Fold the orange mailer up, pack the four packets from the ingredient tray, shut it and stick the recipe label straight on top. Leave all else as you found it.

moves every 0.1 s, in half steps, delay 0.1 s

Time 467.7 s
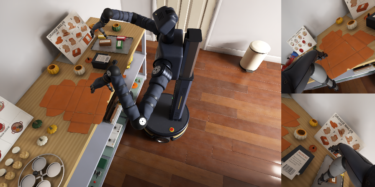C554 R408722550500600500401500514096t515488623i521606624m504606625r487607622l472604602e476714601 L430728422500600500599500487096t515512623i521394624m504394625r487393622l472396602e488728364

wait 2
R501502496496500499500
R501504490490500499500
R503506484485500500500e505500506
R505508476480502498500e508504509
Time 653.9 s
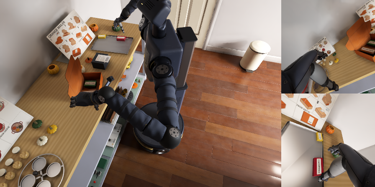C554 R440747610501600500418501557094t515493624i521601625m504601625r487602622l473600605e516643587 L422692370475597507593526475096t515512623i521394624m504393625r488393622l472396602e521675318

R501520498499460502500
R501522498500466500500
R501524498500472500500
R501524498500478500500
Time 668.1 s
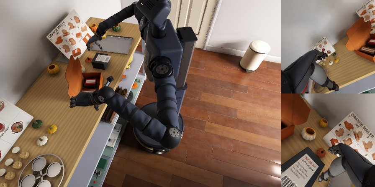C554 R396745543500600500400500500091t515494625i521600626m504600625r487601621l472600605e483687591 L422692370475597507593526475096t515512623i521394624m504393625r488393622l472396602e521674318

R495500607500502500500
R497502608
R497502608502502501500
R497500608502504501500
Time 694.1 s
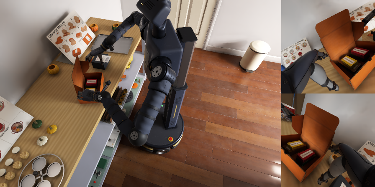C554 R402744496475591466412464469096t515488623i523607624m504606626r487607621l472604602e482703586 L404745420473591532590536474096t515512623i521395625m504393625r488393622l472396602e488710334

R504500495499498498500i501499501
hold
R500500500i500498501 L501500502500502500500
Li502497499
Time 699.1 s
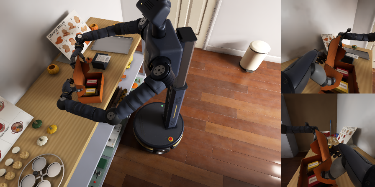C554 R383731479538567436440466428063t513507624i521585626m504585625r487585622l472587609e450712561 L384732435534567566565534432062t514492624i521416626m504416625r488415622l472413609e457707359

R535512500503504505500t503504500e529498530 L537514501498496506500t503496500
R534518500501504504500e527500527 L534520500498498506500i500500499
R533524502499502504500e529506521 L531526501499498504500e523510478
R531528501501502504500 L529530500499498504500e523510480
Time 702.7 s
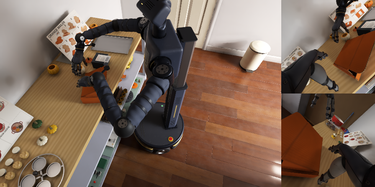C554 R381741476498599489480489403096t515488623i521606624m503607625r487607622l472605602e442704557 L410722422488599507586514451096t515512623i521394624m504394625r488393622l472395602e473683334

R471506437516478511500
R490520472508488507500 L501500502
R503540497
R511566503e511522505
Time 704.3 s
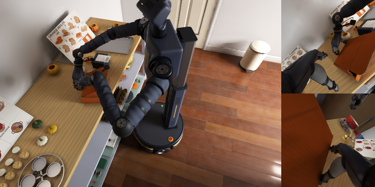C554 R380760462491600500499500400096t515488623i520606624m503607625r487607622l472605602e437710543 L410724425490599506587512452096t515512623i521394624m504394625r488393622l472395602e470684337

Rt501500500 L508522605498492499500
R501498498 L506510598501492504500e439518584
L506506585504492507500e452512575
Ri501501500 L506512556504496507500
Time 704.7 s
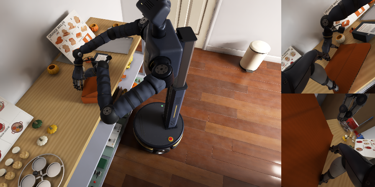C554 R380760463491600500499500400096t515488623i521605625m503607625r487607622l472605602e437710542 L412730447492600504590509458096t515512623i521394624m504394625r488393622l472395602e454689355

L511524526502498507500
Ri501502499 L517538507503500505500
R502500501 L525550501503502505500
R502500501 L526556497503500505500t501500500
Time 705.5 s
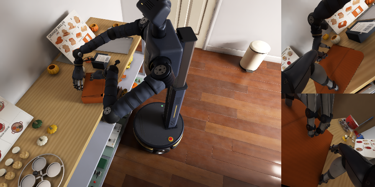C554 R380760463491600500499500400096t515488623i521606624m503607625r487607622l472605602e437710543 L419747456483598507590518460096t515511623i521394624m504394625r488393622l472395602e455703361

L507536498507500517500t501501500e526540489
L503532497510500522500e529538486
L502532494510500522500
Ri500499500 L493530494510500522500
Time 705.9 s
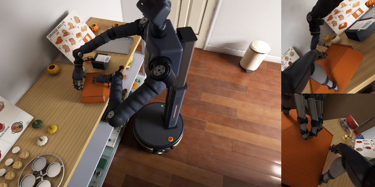C554 R380760463491600500499500400096t515488623i521606624m503607625r487607622l472605602e437710543 L420755455472595513587531461096t514512623i521394624m504394625r488393622l472395602e460710358

Ri500498500 L485530495512500522500t502502499
Ri500497501 L479526494510498522500
Ri500495502 L481518494508500521500
L496510499504508514500t499496501
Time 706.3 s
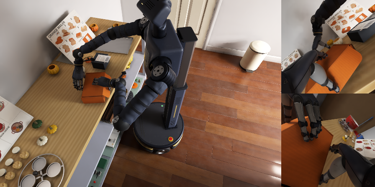C554 R380760463491600500499500400096t515488623i521604624m503607625r487607622l472605602e437710543 L418759455460589519582545463096t517516622i521394624m504394625r488393622l472395602e466717356

Ri500494501 L514506502501514504500t498494502
Ri501495501 L534494506500516500500t498494502e503486482
Ri501496501 L550476509499516498500t498495501
Ri501495502 L548464506497508495500t498495501
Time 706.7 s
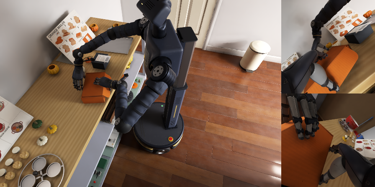C554 R380760463491600500499500400096t515488623i520599626m503607625r487607622l472605602e437710543 L422758456457587524576549457096t516513623i521394624m504394625r488393622l472395602e468716353

L537462503495500494500
Ri500498500 L520474502t500501500
R498500499i500500499 L506492500t500503500
Ri500502499 Lt500503500
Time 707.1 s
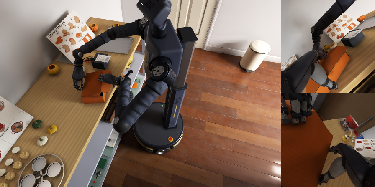C554 R380760463491600500499500400096t516488623i521595627m503607625r487607622l472605602e437710543 L430752457461589524576545454096t515508623i521394624m504394625r488393622l472395602e466714353

R501500498i501506499 Lt500502500
Ri500508499
Ri500508498
Ri500505498 L499500502
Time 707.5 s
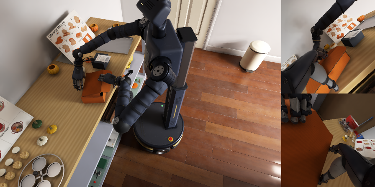C554 R380760462491600500499500400096t516488623i521601626m503607625r487607622l472605602e437710542 L430751456461589523576545454096t515512623i521394624m504394625r488393622l472395602e467714352

Ri500503499
hold
hold
L499500502
R499500502
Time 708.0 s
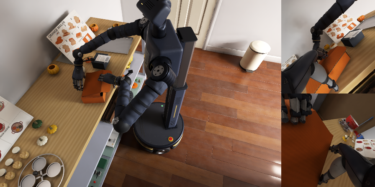C554 R380760462491600500499500400096t516488623i521607624m503607625r487607622l472605602e437710542 L430751457461589523576545454096t515512623i521394624m504394625r488393622l472395602e466714353

L496496501497500495500
L491490502494500492500
L483490501496498493500
L477496499497496495500e485484508
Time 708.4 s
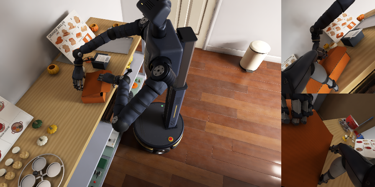C554 R380760463491600500499500400096t516488623i521606624m503607625r487607622l472605602e437710542 L429750457464591521578542453096t515512623i521394624m504394625r488393622l472395602e464712354

L471496500499494498500e485486508
L467496498499494498500e487488509
L463492497499496498500e488484507
R502500499 L459490498499498498500t499497501e486480504
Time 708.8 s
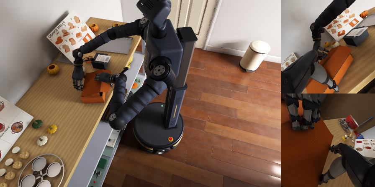C554 R380760463491600500499500400096t515488623i520606624m503607625r487607622l472605602e437710542 L423750457466592519581539456096t516515622i521394624m504394625r488393622l472395602e461709355

Ri502500500 L458490500497500497500t498495502
Rt501500500i503500500 L458490500495500494500t497493502
L458490500496500493500t496490503
Ri504500500 L461494499495500490500t496488504
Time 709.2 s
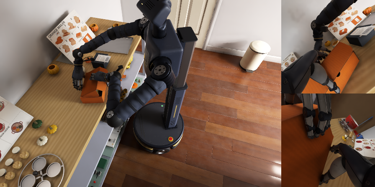C554 R379760463491600500498500400096t514488623i519605624m503607625r487607622l472605602e437710542 L416747457469594517583535456096t517519620i521392623m504394625r488393622l472395602e458704357

Rt502500500i504501500 L465498500490500484500t497487504i500504501
Ri504501500 L468500503487500479500i500505502
Ri504501500 L479502502491500483500t497491502i500507502
Rt502500500 Li500508503
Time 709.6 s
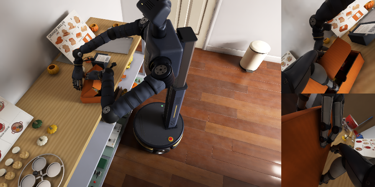C554 R379760463491600500498500400096t514488623i520605624m503607625r487607622l472605602e437710543 L409746456479597511586523455096t515512623i521390622m504393625r488393622l472395602e453698360

Rt502500500 Li500509503
Ri504500500 Li500510504
Li501511504m499501500
Rt502500499i504501499 L500506500497502497500t499495501i501511504
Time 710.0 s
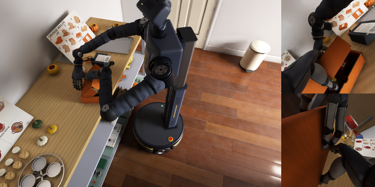C554 R379760463491600500498500400096t515488623i521605624m503607625r487607622l472605602e437710543 L408746456482598510587521455096t515511623i521390622m504393625r488393622l472395602e452696361

Rt502501500 L500506500i501512504
Rt502501500i503500500 Li501512504
Rt503501500i503500500 Li501513504m501500500
Rt502502500i503498501 Li501513504
Ri502496501 L498506499i501513504e495490503
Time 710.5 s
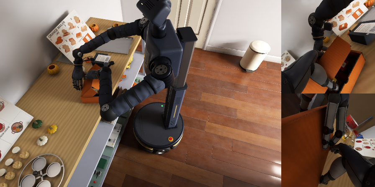C554 R379760463491600500498500400096t516490623i522604624m503607625r487607622l472605602e437710543 L407746457482598510586521454096t515511623i521392623m504394625r488393622l472395602e452696361

Ri502495502 L494506500497502495500t498493502i501514504
Ri502494502 L490508499496502493500
Ri502494502 L490510499493502489500t498492502
L492514500491502487500
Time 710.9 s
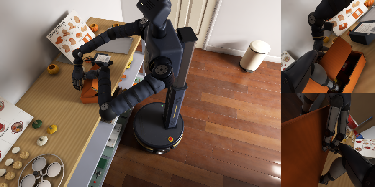C554 R379760462491600500498499400096t516491623i521602625m503607625r487607622l472605602e437710542 L406746457484598509587519454096t516511623i521395624m504394625r488393622l472395602e451695361

Ri502494501 L496516501490502484500t498492502
L498516501489502482500
Ri501495501 L498520501492502485500t498494501
Rt501501500 L498522499495502490500t497496500
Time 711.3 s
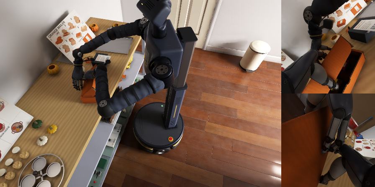C554 R379760462491600500498499400096t516491623i521598626m503607625r487607622l472605602e437710542 L405747457492600505588509453096t516509624i521395624m504394625r488393622l472395602e449692364

Ri501495501 L499524498t497497500
L499524498t497498500
Rt501500501i501493502 L499526498t496498500
Ri502493502 L499526498
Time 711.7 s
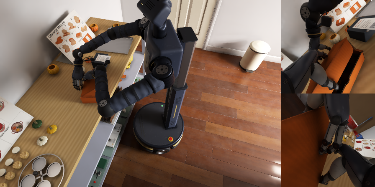C554 R380760462491600500498499400095t516492622i520597626m503607625r487607622l472605602e437710542 L405749457493600505587509452096t516510623i521398625m504394625r488393622l472395602e449693365

Lt496497500i501509502
Ri502496501 L497522497
Rt502502500 Li501510502
Rt502501500i503498500 Li501511503
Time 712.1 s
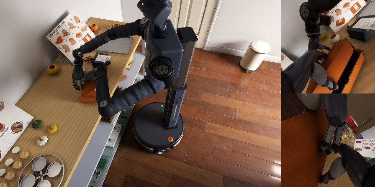C554 R380760462491600499498499400095t515491623i520596627m503607625r487607622l472605602e437710542 L405749457492600505587510452096t516510623i521397625m504394625r488393622l472395602e449694365

Ri503498500
Rt502501500i503499500 Lt496498500i501512503
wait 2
Lt495497500
Rt502500501 L497520497494502492500
L497520495
Ri503498501
Rt503500500 L499522496
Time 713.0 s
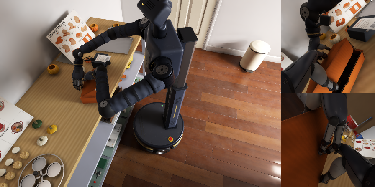C554 R380760462491600500498499400095t515492623i520597626m503607625r487607622l472605602e437710542 L405749457491599505587510452096t516510623i521397625m504394625r488393622l472395602e449694365

Ri503497501 L503522497
L505522497
Ri503497500 L505522497
Ri502498500 L506524495i502512503
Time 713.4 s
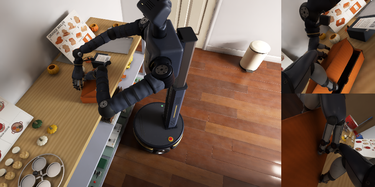C554 R379760462491600500498499400095t516491623i521597627m503607625r487607622l472605602e437710542 L405750457491599505587510453096t515510623i520396625m504394625r488393622l472395602e450694365

L507524496493502489500
Ri502497501 L505522497
L501520498495502490500e493490508
Rt501500499
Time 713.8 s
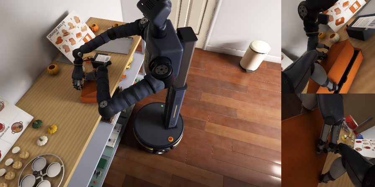C554 R379760462491600500498499400095t516492623i521596626m503607625r487607622l472605602e437710542 L406751457492600505588509453096t515511622i521395624m504394625r488393622l472395602e450695365

Ri502498500 L501518498
hold
Rt503501501i502498501
Ri501497501
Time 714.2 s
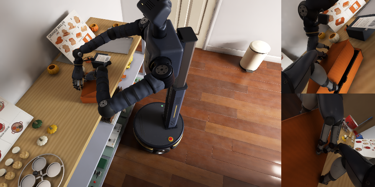C554 R379760462491600499498499400094t516492622i521595626m503607625r487607622l472605602e437710542 L406751457492600505588509453096t515511622i521395624m504394625r488393622l472395602e449694365

Rt502501501i501497501 Lt497497500i502513503
Ri501499500
Rt503501500i502500500
hold
Rt503500499
Rt502500500
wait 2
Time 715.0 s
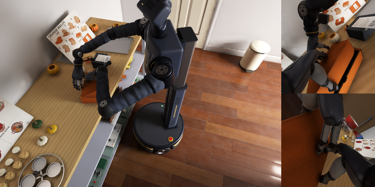C554 R379760462491600500499499400094t516492623i521597626m503607625r487607622l472605602e437710542 L406751457492600505588509453096t516510622i521395624m504394625r488393622l472395602e449694365

hold
Lt497497500
Li503513503
hold
Ri502500500
hold
hold
Ri502499500
Li502513503
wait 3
Ri502499501
hold
Ri502498501 Li501513503
hold
Ri502498500
Ri502499500
hold
L502518499
L502522499493502489500
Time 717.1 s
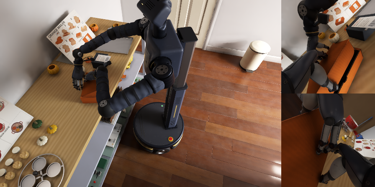C554 R380760462491600500498499400095t516492623i521597626m503607625r487607622l472605602e437710542 L406751457493600505588509453096t516510622i521395624m504394625r488393622l472395602e449694365

L504524499491502487500
L506524500491502483500
L506524500489502480500
L506522500487504479500i502514504
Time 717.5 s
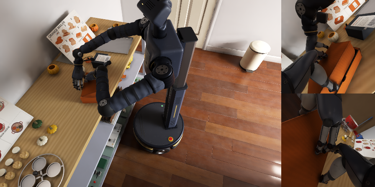C554 R380760462491600500498500400095t516492623i521597626m503607625r487607622l472605602e437710542 L407752457496600503588505453096t517511622i521395624m504393625r488393622l472395602e449693366

L511520499487504479500
L515522498489502482500
L516522501489502482500m500504502
L517518499491504483500m501505502
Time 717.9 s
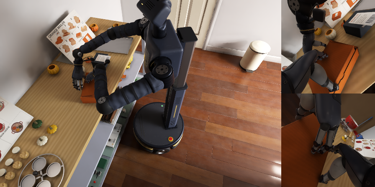C554 R379760462491600500499499400095t517492623i521597626m503607625r487607622l472605602e437710542 L408753457504600498588496453096t517511622i521397625m503390624r488393622l472395602e447692368

Rt499497500 L515514498493504488500t501503501m501505502
Rt497496500 Lt502504501i499492498m501507502
L511514497i499487497m502509503
R500502500 L509514498t501501500i499488497m503511503
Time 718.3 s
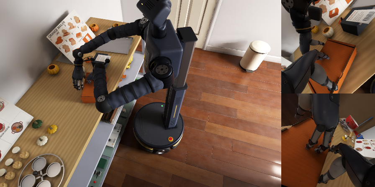C554 R380760463491600500499500400096t517490623i522597626m503607625r487607622l472605602e437710543 L410754457509599495587490452096t513510623i523408628m502388624r488393622l472395602e446691370

L509514498496500493500m503512503
Lm503513503
Ri499500500 Lm503514503
Ri499500500 Lm503515503
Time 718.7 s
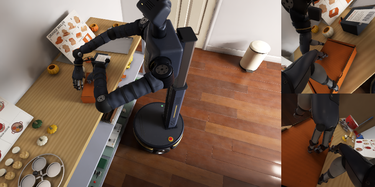C554 R380760463491600500499500400096t515488623i522597626m503607625r487607622l472605602e437710542 L411753457509599494587489453096t515512623i521395624m503388624r488393622l472395602e446691370

Lm503515502
Ri501509498 Lm502515502
Ri500509498m500496501r500499500
Ri498506498m500476498r500484501l500495503
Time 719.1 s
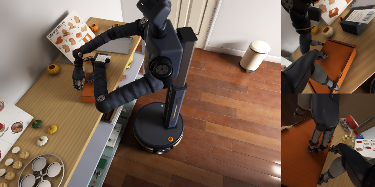C554 R380760463491600500499500400096t515488623i521599626m503607625r487607622l472605602e437710542 L411753457509599494587489452096t515512623i521395624m505394625r488393622l472395602e446691370

Ri497502499m501449480r501456492l502471507
Ri496501499m502446456r502439464l506442492 Lm500510502
Ri497500500m502468457r503455448l507443462
Ri498500500m501489475r502482457l504469454
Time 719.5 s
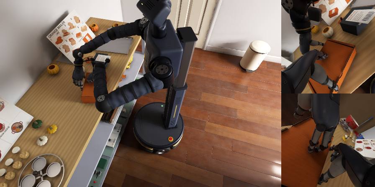C554 R380760463491600500499500400074t515488623i517606624m505548592r489548598l477555602e437710542 L411753457509599494587489452096t515512623i521395624m505395625r488393622l472395602e446691370

Rl501494471 Lm500509503
Rm501499495r500500495l499502491
Rt500502501i500498501r500500498l500501495 L506514495t500498501i500502501m500510502r500503500l500502501
R494486505t500510501i500490501 L509500492t500490502i500511501m500512500r500511500l500508504
